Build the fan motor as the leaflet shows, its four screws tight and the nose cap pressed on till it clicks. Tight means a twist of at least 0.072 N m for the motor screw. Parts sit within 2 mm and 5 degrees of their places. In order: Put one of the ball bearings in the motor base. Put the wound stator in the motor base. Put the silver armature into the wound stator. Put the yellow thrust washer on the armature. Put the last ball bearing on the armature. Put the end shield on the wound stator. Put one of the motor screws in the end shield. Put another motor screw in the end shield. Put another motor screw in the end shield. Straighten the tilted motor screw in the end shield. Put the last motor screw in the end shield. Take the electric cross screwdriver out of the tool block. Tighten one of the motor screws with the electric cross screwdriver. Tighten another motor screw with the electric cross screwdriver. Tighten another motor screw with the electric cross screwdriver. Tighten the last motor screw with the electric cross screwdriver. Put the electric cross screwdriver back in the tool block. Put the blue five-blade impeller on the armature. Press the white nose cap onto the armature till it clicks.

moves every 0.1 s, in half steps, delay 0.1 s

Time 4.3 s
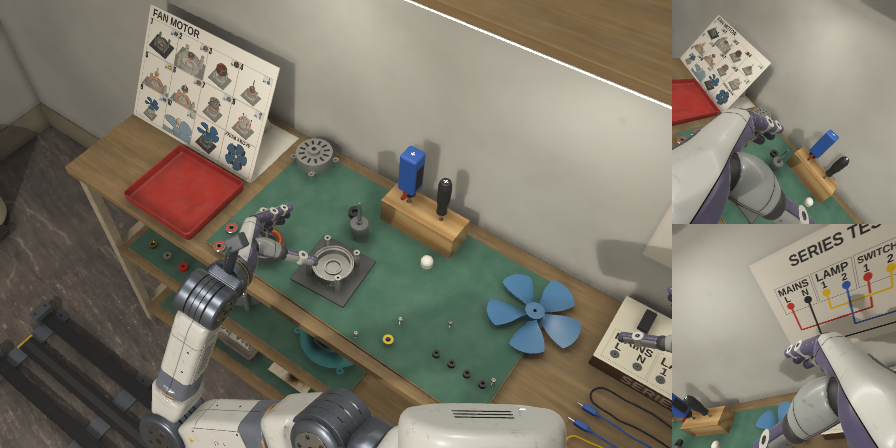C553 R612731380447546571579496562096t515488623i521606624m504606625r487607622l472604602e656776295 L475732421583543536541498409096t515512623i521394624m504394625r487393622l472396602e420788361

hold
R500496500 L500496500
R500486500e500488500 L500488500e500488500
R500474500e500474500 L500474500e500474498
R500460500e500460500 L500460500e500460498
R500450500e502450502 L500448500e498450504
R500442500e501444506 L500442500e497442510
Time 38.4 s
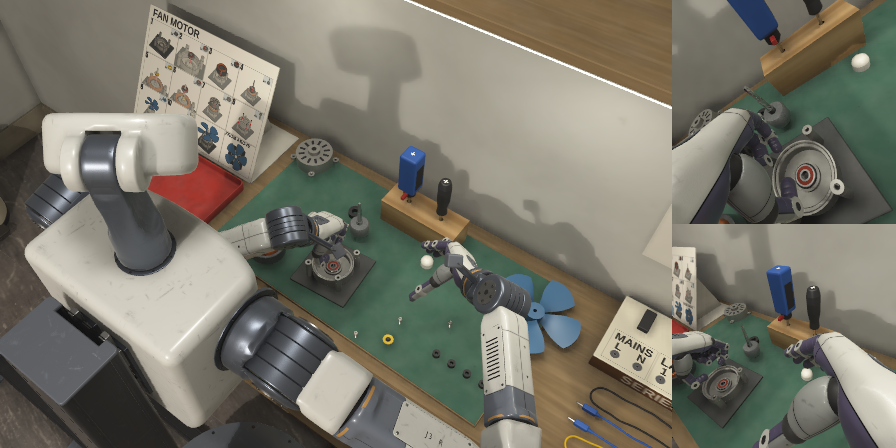C553 R531774430433571521529500596096t515488623i521606624m504606625r487607622l472604602e548739315 L487801459504600498446500416018t517476606i517430608m506456574r490460566l479461560e395785439

Lt500501502i500499502m500500501
Lt501506508i500492510m499499511
Lt502518517i502479517m499486535
Lt499528515i503470513m499463546
Lt500529508i505475505m501443537
Lt498519500i503490500m501457516
Lt498508499i504496499m501474502
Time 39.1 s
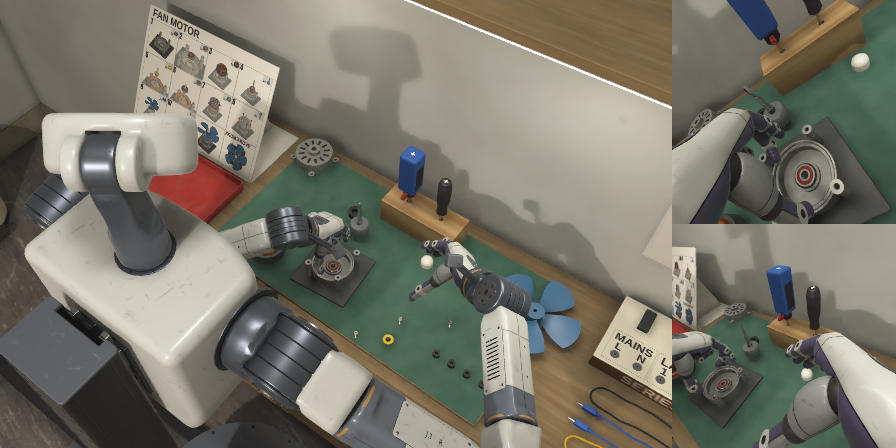C553 R531774430433571521529500596096t515488623i521606624m504606625r487607622l472604602e548739315 L487801459504600498446500416078t517503624i520398625m505423623r490460566l479461560e395785439

Lt498503499m501488499
hold
hold
Lm500499500
hold
hold
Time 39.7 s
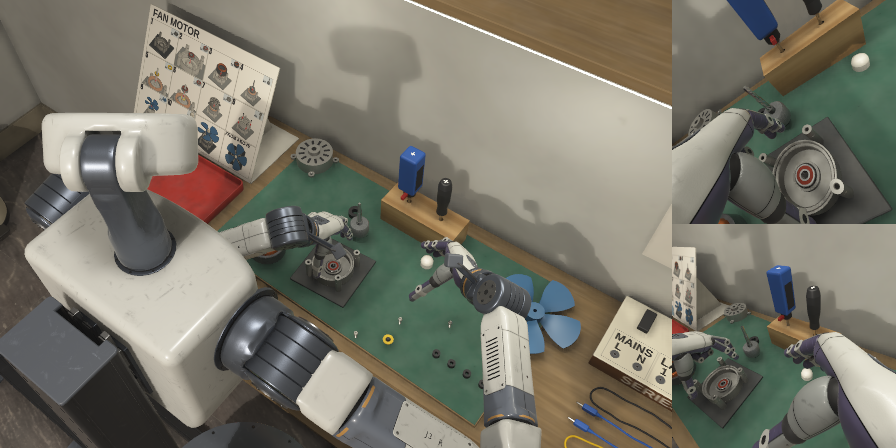C553 R531774430433571521529500596096t515488623i521606624m504606625r487607622l472604602e548739315 L487801459504600498446500416096t515512623i523394624m507394625r490460566l479461560e395785439

L494482501500506500500
L486462503500514502500e492490529
L461446505502522502500e469484554
L437448507502530502500e443480558
L411460511502534502500e408480551
L397474514502538502500
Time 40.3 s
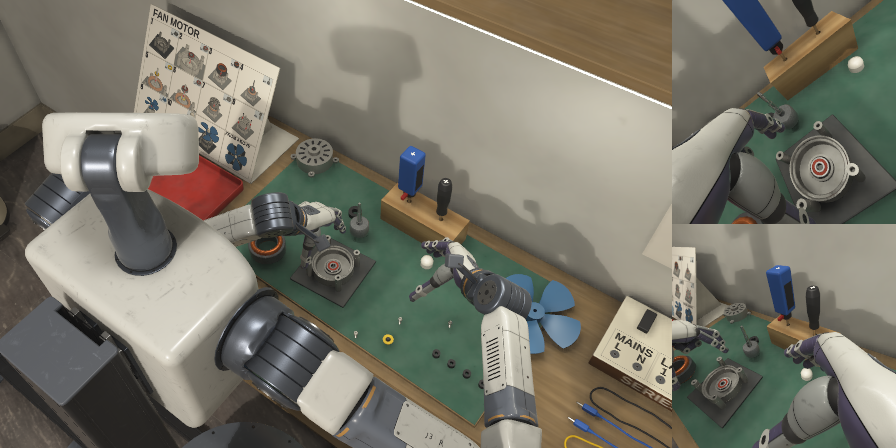C553 R531774430432571521529500596096t515488623i521606624m504606625r487607622l472604602e548739315 L481793460503600498436501424096t515512623i523394624m507394625r490460566l479461560e389783447

L389492513502538502500
L391504513502538502500
L397514512502536502500
L407520510502534502500
L427522508500526502500
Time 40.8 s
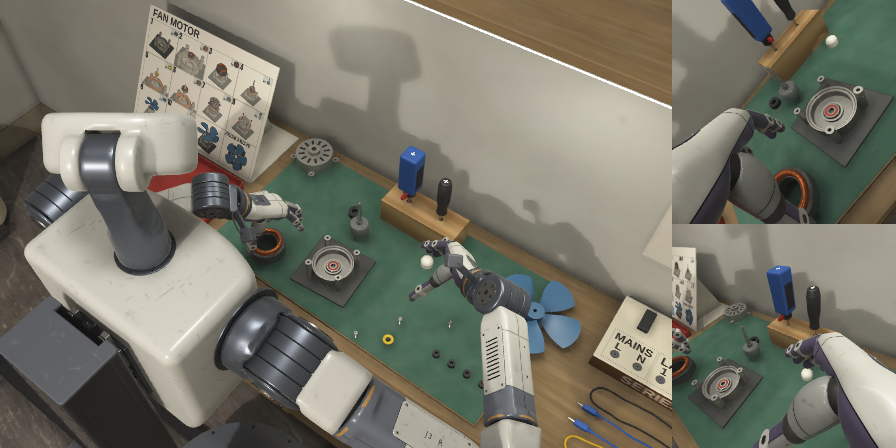C553 R531774430433571521529500596096t515488623i521606624m504606625r487607622l472604602e548738315 L455791463501600500415501447096t515512623i523394624m507394625r490460566l479461560e356772455

L449518506500518502500
L474512504500510500500
L488506501
L498502502
hold
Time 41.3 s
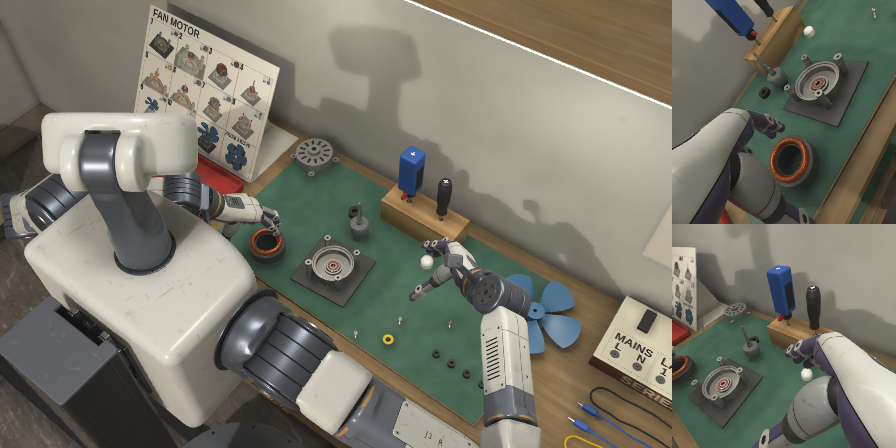C553 R531774430433571521529500596096t515488623i521606624m504606625r487607622l472604602e548738315 L444794464500600500408501460096t515512623i523394624m507394625r490460566l479461560e339760457

hold
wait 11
L509500511
L518504522
L524516528
L524532526
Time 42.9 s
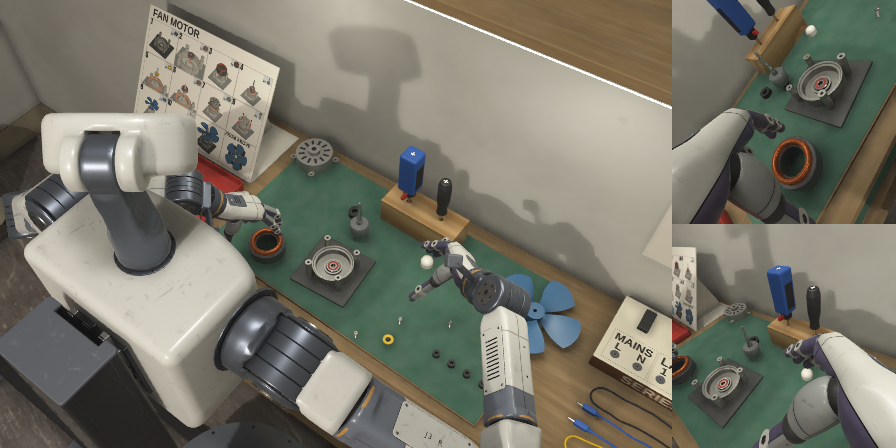C553 R531774430433571521529500596096t515488623i521606624m504606625r487607622l472604602e548738315 L445794466500600500408500460096t515512623i523394624m507394625r490460566l479461560e341761458

L524540526
L520542522
L513540515
L505538506500500500500
L500534500
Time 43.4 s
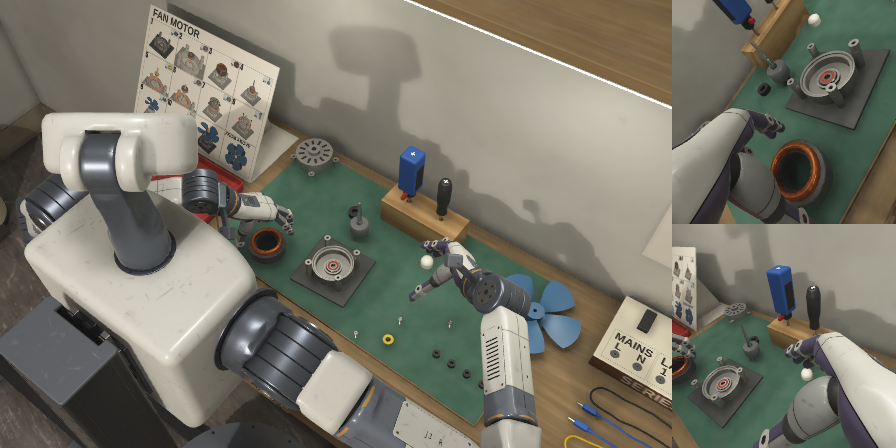C553 R531774430433571521529500596096t515488623i521606624m504606625r487607622l472604602e548738315 L450803472500600500408500460096t515512623i523394624m507394625r490460566l479461560e345765457

L500528498
L500518500
hold
hold
L500500500
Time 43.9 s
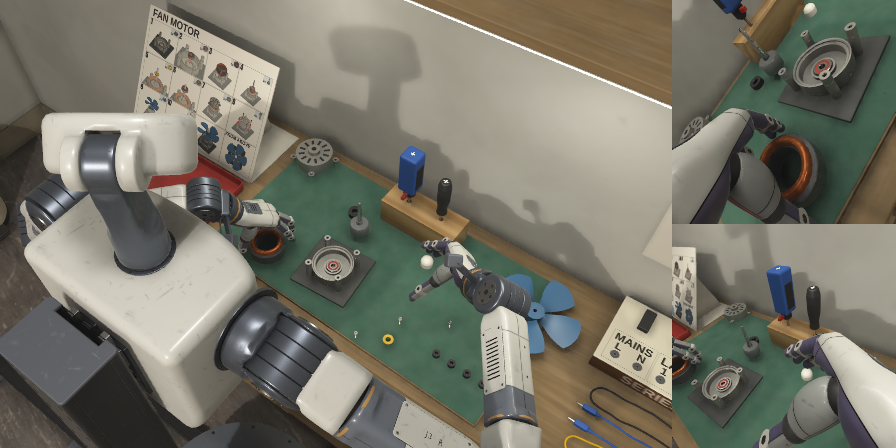C553 R531774430433571521529500596096t515488623i521606624m504606625r487607622l472604602e548738315 L450809472500600500408500460096t515512623i523394624m507394625r490460566l479461560e345766456

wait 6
Lt500489501i500508501m500506500
Lt500483501i500516501m500512500
L500498500t500484501i500515501m500512500
Lt500493500i500505500m500512500
Lt500491501i500504501m500502500
Lt501475500i499512501m500509500r500500497l500499498
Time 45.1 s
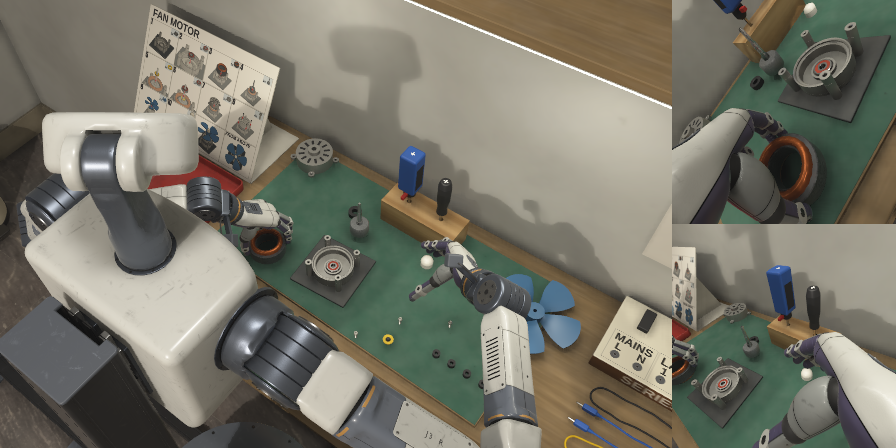C553 R531774430433571521529500596096t515488623i521606624m504606625r487607622l472604602e548739315 L450809472500600500408500460079t516499624i524406625m507405625r490460566l479461560e345766456

Lt502460495i499520500m500516499l501500497
Lt502456493i499523500m499519498r500500497l501500497
Li498524500m499520498r500500497l501500497
Lt502457492r500500497
Lr500500497l500500498
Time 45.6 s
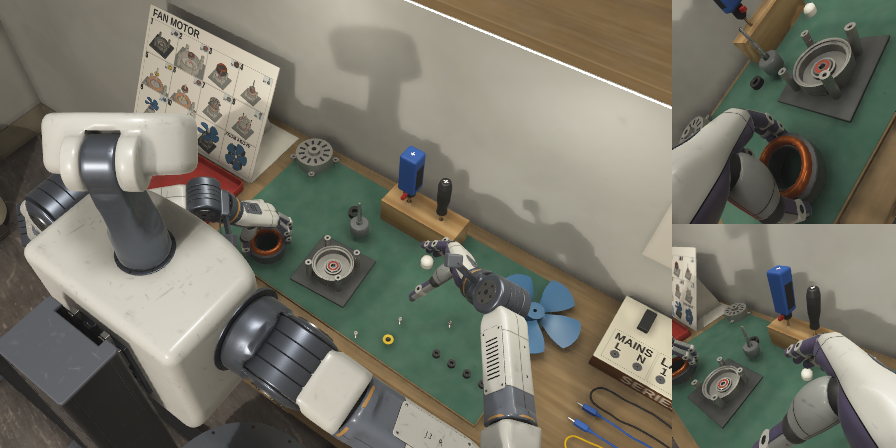C553 R531774430433571521529500596096t515488623i521606624m504606625r487607622l472604602e548738315 L450809472500600500408500460076t515497625i524406625m506405625r490460562l479461556e345766456

Lr500500497l500500498
Lt502459493m500519498l500500498
Lt502462495i499522500m500518499r500499497l500499498
Lt502465496i499520500m500516499l500499498
Lt501467496i499519500m500515499
Lr500499499l500499499
Lt501468496i499518500
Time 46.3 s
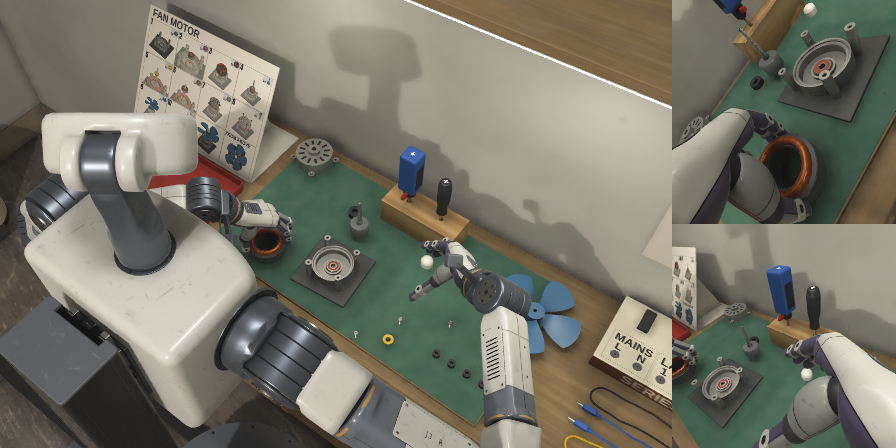C553 R531774430433571521529500596096t515488623i521606624m504606625r487607622l472604602e548738315 L450809472500600500408500460077t516497624i524406625m506405625r490459557l478459551e345766456

Lt501468497m500514499r500499499l500499499
Lr500499499
Lt501469497i498517500m500513499r499498499
hold
L500496500
L500492500
L500484500
L500474500t501470498
L500466498
L500460498
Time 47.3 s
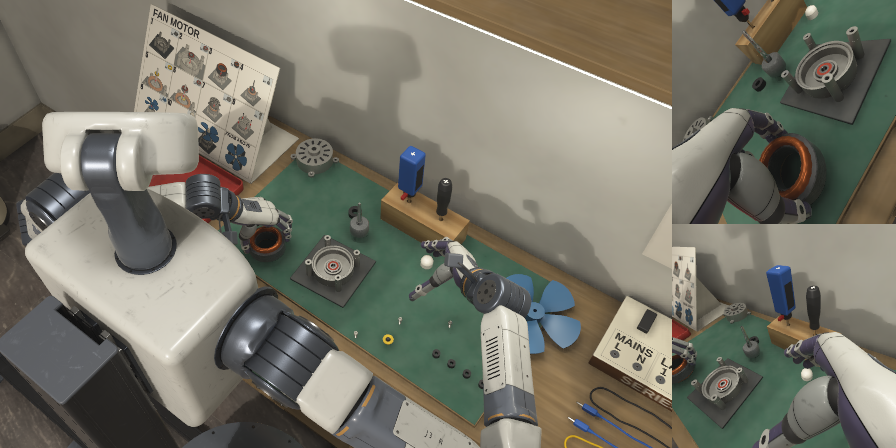C553 R531774430433571521529500596096t515488623i521606624m504606625r487607622l472604602e548739315 L450807472500600500408500460077t515498624i523406625m506405625r490457556l478458551e345765456

L500466498t501468497
Lt501462495i499520500m500516499
Lt502460494i499521500m500518498
Li499522500
hold
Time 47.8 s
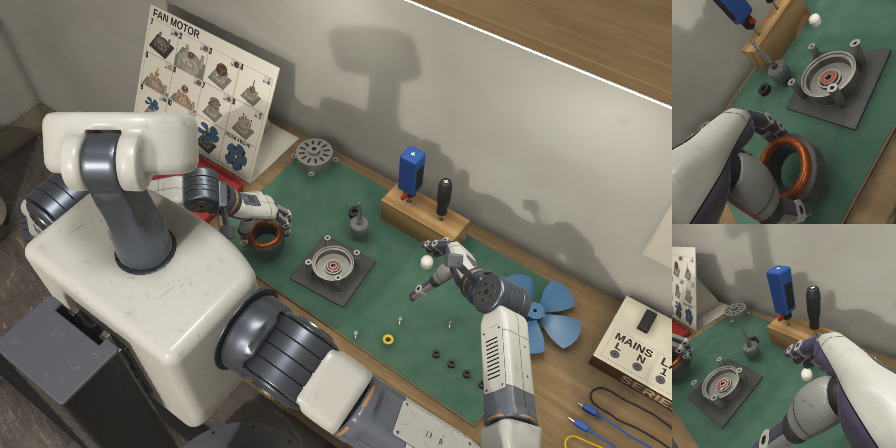C553 R531774430433571521529500596096t515488623i521606624m504606625r487607622l472604602e548738315 L450802472500600500408500460076t515497624i524406625m506405625r490457556l478458551e346765458

L502492498500502500500
L504482498500506500500t502462495i498521500m500517499
L506472497500512500500t502464495i498520500m500516499
L517466493500520500500
L529464490500528500500t502465496i498519500
L541464485500534500500
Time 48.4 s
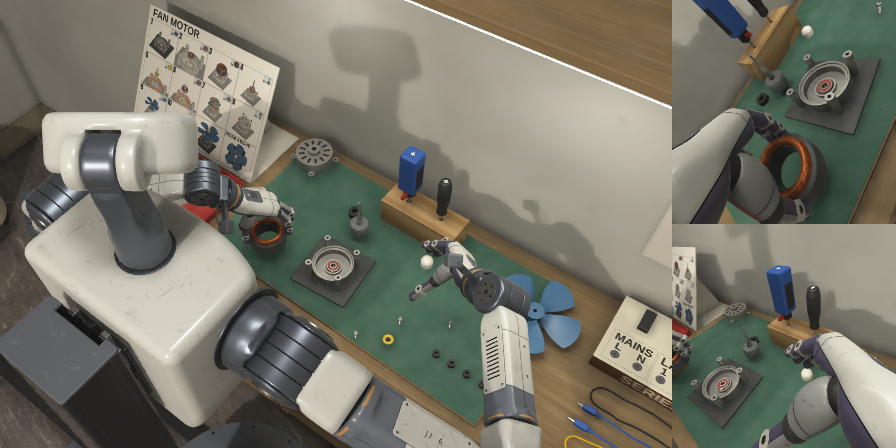C553 R531774430433571521529500596096t515488623i521606624m504606625r487607622l472604602e548738315 L452798471500600500405500469076t515497624i524406625m506405625r490457556l478458551e347763461

L547466484500538500500
L552472480500540498500t503466496m500515499
L552476480500538498500
L554480478500538500500
L554482478500538500500
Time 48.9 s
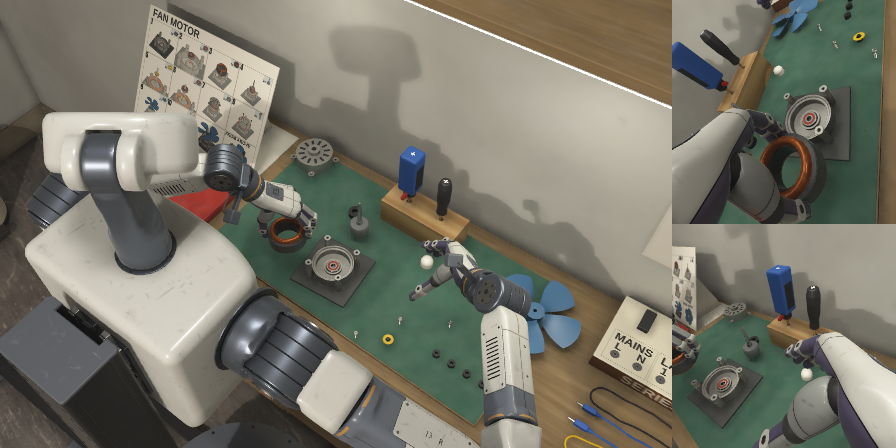C553 R531774430433571520529500596096t515488623i521606624m504606625r487607622l472604602e548738315 L464792467500600500400500500077t516497624i524406625m506405625r490457556l478458551e359763469

L556486479500538500500
L556490481500538500500
L556494479500538498500t501467496
L554498478500538498500
L550504480500536500500
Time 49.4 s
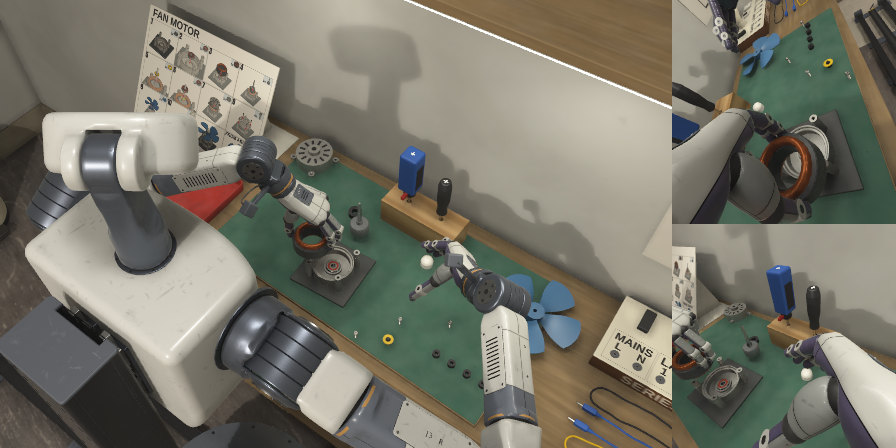C553 R531774430433571520529500596096t515488623i521606624m504606625r487607622l472604602e548738315 L478791462500600500405500533077t516497624i524406625m506405625r490457556l478458551e376764475

L544506484500532500500
L533506487500524500500
L523504490500518498500
L514500495500510498500
L506498499
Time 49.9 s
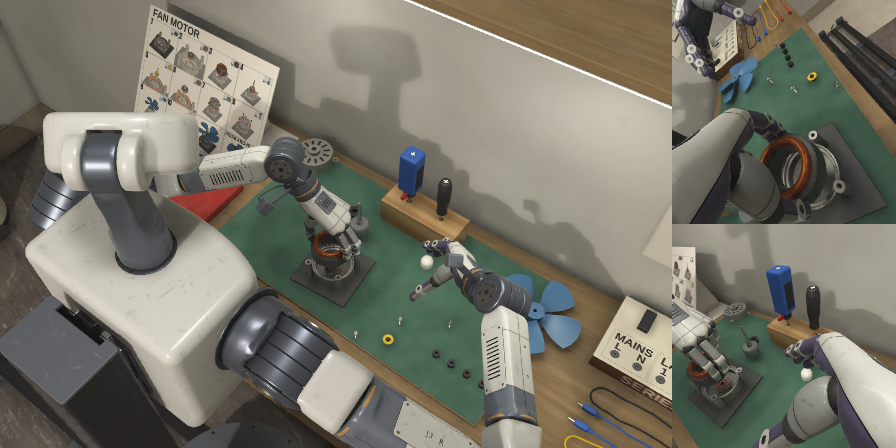C553 R531774430433571521529500596096t515488623i521606624m504606625r487607622l472604602e548738315 L487793459500600501415500553077t516497624i524406625m506405625r490457556l478458551e388764477

hold
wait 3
L498494498
hold
hold
hold
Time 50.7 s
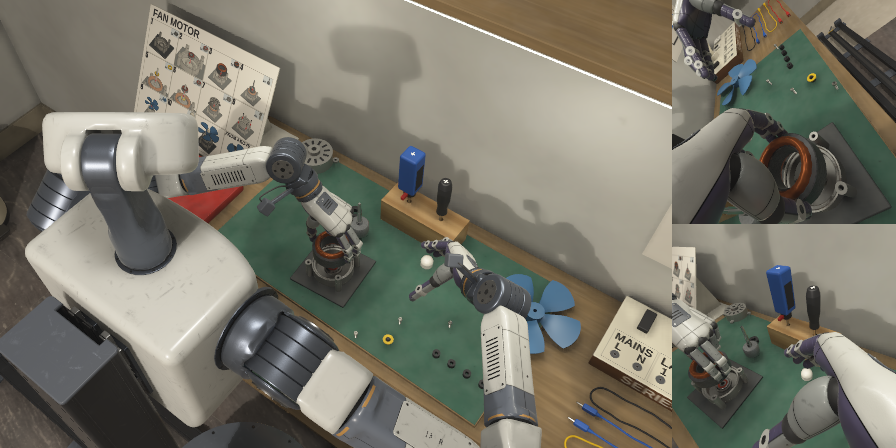C553 R531774430433571521529500596096t515488623i521606624m504606625r487607622l472604602e548738315 L487793459500600500415500553077t516497624i524406625m506405625r490457556l478458551e389764476

L500506498502502500500
L500518496
L500528496502500500500
L500528498
L500524500
L500518500
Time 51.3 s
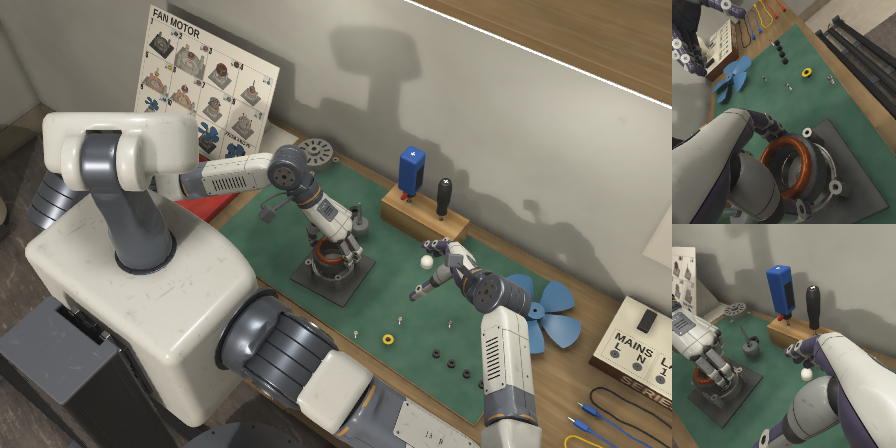C553 R531774430433571521529500596096t515488623i521606624m504606625r487607622l472604602e548738315 L487798458500600501416499554077t516497624i524406625m506405625r490457556l478458551e388765475

L498510500
hold
L500498500
hold
hold
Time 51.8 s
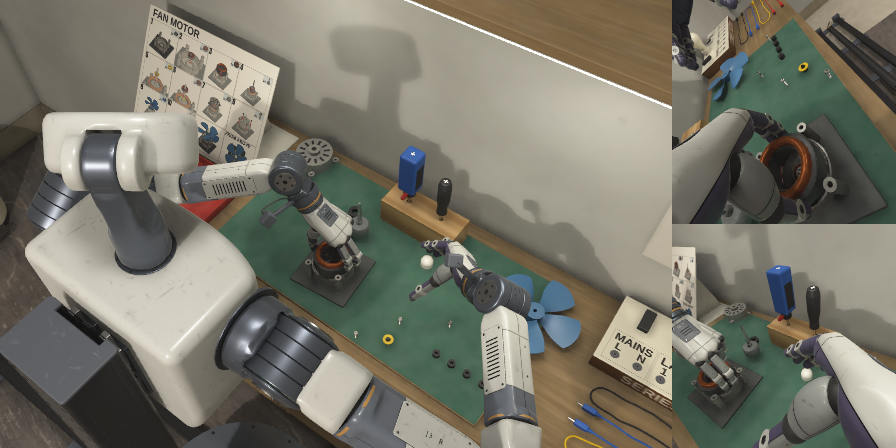C553 R531774430433571521529500596096t515488623i521606624m504606625r487607622l472604602e548738315 L487802458500600502415499553077t516497624i524406625m506405625r490457556l478458551e388766474

hold
L500496498
L500498500
L500502500
L498502500
L498500498
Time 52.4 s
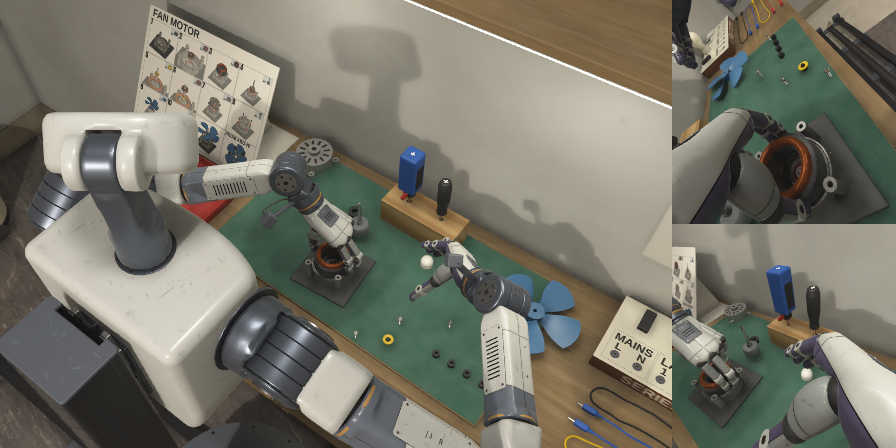C553 R531774430433571521529500596096t515488623i521606624m504606625r487607622l472604602e548738315 L487803458500600502415499553077t516497624i524406625m506405625r490457556l478458551e388766474

L498500498
hold
L500500500
hold
hold
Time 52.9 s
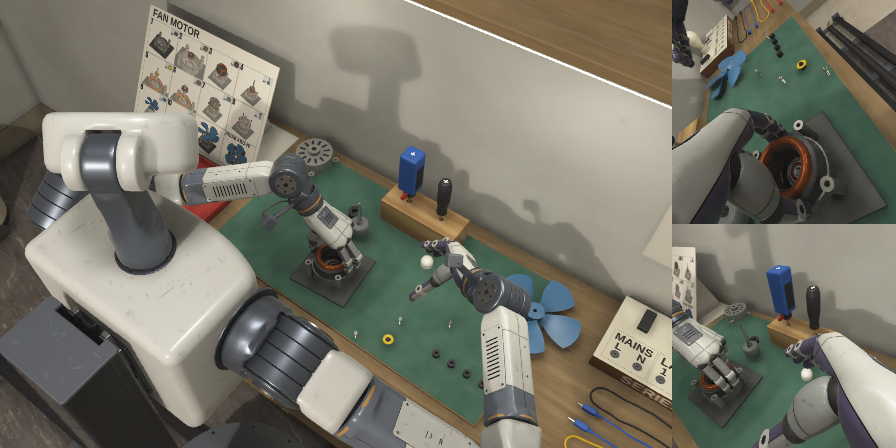C553 R531774430433571521529500596096t515488623i521606624m504606625r487607622l472604602e548738315 L487804458500600502416499553077t516497624i524406625m506405625r490457556l478458551e388767474

hold
L500500498t500483500i499509501m500507500
Lt500501500i500501500m500501500
Lt500502500i500498500m500498500
Lt500503500i500496500m500496500
Lt500511499i500490500m500489500r500501502l500501501
Li500495500m500492500r501503503l501503503
Lt500506500i500498500m500498500r500501505l501502505
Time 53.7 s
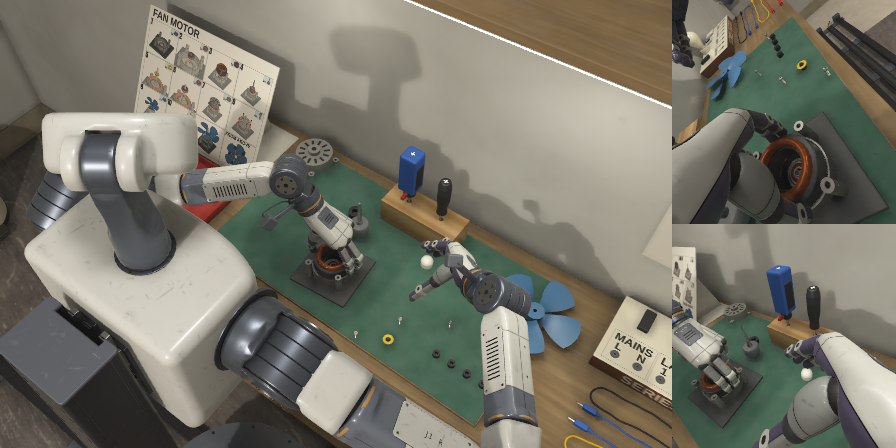C553 R531774430433571521529500596096t515488623i521606624m504606625r487607622l472604602e548738315 L487804458500600502416499553089t515504624i524400625m506400626r490457556l478459551e388767473

Lt500499501r500501504
Li500498499
Li501496499m500501500r500500502l500499503
Li501495498r500500502
Li500496498r500500502l500500503
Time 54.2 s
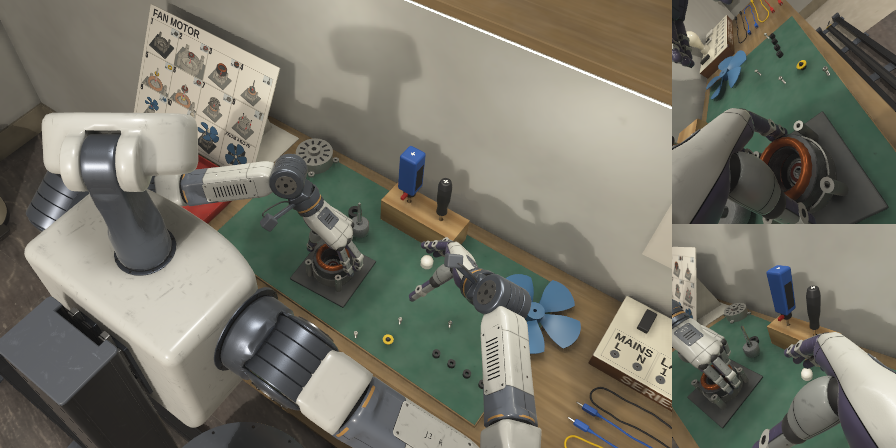C553 R531774430433571521529500596096t515488623i521606624m504606625r487607622l472604602e548739315 L487804458500600502416499553093t515508624i523401627m506398626r490459562l478461556e388767473

L500492500i500499499r500500502
L500478500r500500502
L500464500r500500502
L500462500
L500472500
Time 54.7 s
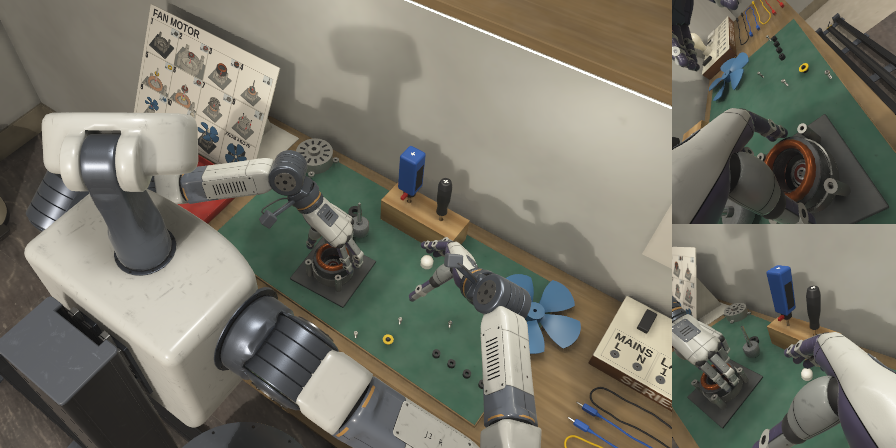C553 R531774430433571521529500596096t515488623i521606624m504606625r487607622l472604602e548739315 L487801458500600502416499554093t515508624i523403627m506398626r490459565l478461559e388766474

L500484500
hold
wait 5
L500500502
hold
hold
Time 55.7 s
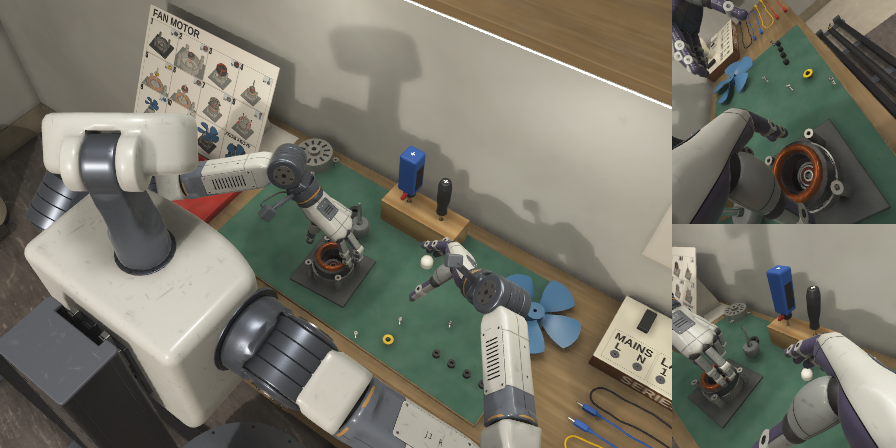C553 R531774430433571521529500596096t515488623i521606624m504606625r487607622l472604602e548738315 L487797458500600502416499554093t515508624i523403627m506398626r490459566l478461559e389765476

Lm500502500
Lt500501500i498494498m499517498
Lt500502499i495493497m498543484
Lt500503499i493492497m500552461
Lt500503499i494493497m501537455
Lm502515466
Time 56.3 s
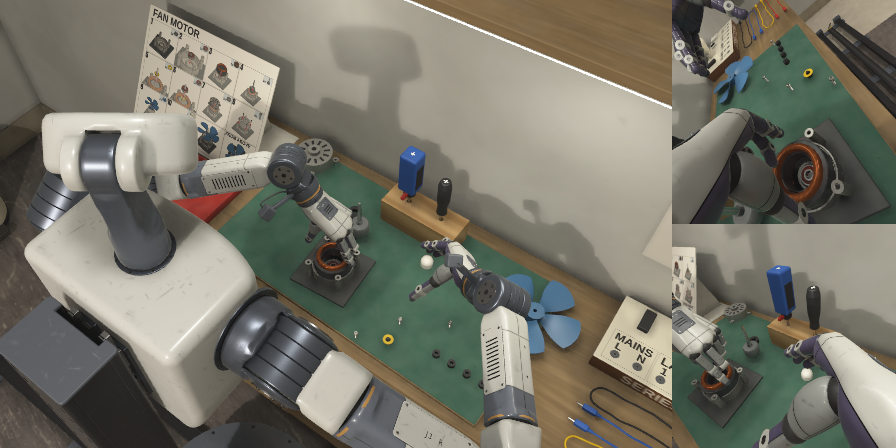C553 R531774430433571521529500596096t515488623i521606624m504606625r487607622l472604602e548738315 L487797458500600502415499553071t515510624i517399625m505449598r490459566l478461559e389765476

hold
hold
hold
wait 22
L502490502496496500500t500485501i500510500
L501480506490490501500t500484500i500512500
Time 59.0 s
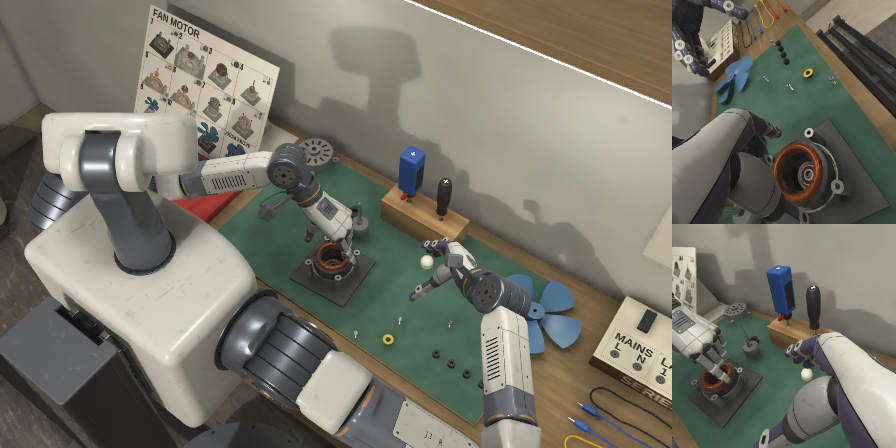C553 R531774430433571521529500596096t515488623i521606624m504606625r487607622l472604602e548738315 L487797458500600502415499553070t515512623i515398625m506456575r490459566l478461559e389765476

L503468514484484501500t500486497
L504464524478478502500t500490492i500510488
L507464537474474502500t500488485i500512483
L508468545472472502500t501489486i501510485
L508474551472472502500t501489490i501509492
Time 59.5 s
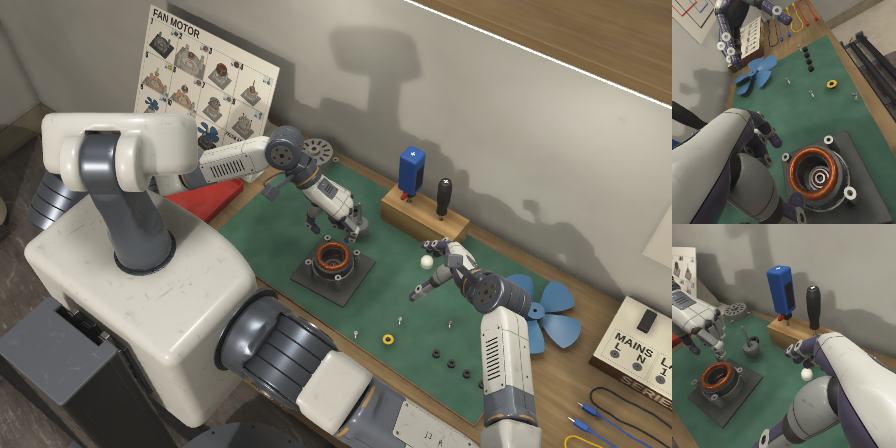C553 R531774430433571521529500596096t515488623i521606624m504606625r487607622l472604602e548738315 L488789463500599485408506538033t516487613i515421612m506456575r490459566l478461559e388764477

L510480555472472502500t501490496i502510498
L510488555472472502500t500494499i501511500
L511492557472472502500t501492500i501505500
L511496557472472502500t500498500i500501499
L511498559472472502500t500495498i501507497m500500498r500500499l501500499
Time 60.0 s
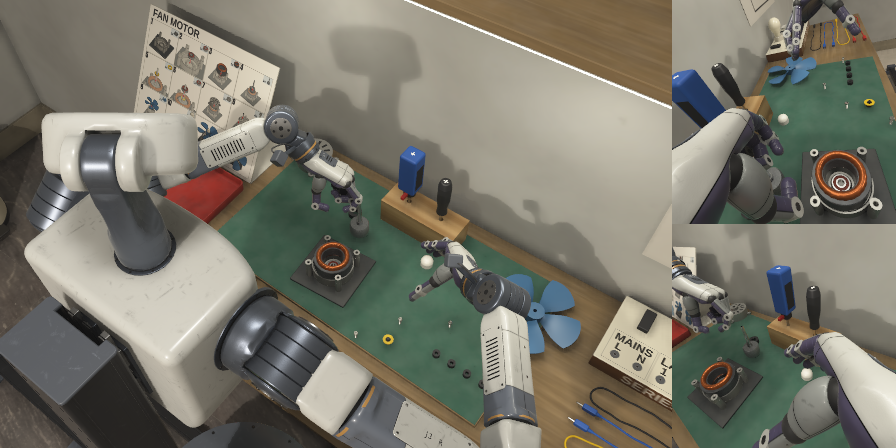C553 R531774430433571521529500596096t515488623i521606624m504606625r487607622l472604602e548738315 L491785476505592462402511513015t517474607i517433608m506456574r490459566l478461559e389763477

L509504559472472504500t500500499i500502500m500500499r500501500l501500500
L509508559472472504500
L509512557472472502500t501493498i501506498m500500499r500500499l500500499
L510518555474472502500t500499501i500499501m500500501r500500501l500500501
L508522553474472502500r500500501
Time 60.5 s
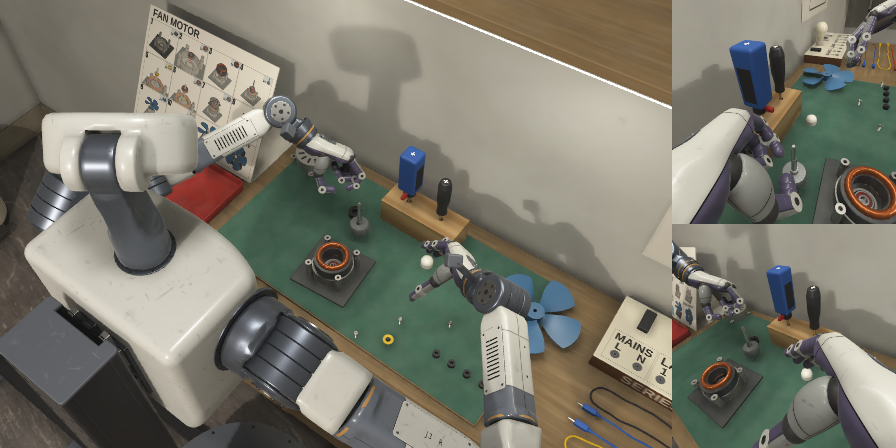C553 R531774430433571521529500596096t515488623i521606624m504606625r487607622l472604602e548738315 L493786489515581443401509488007t517470605i518438606m506456573r490460565l479461559e391763477

L508528551474472502500
L506532545474472502500
L505534537476474502500
L502530524482480503500
L501524516488486501500
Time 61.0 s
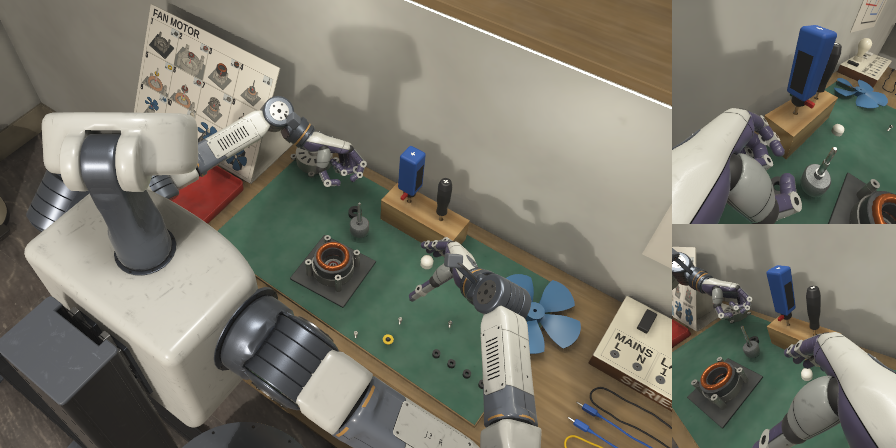C553 R531774430433571521529500596096t515488623i521606624m504606625r487607622l472604602e548738315 L496792499527567431406502465011t517472607i518435608m506456574r490460566l479461560e394764476

L501514508492492499500
L502506502496496500500
L500502500
hold
hold
hold
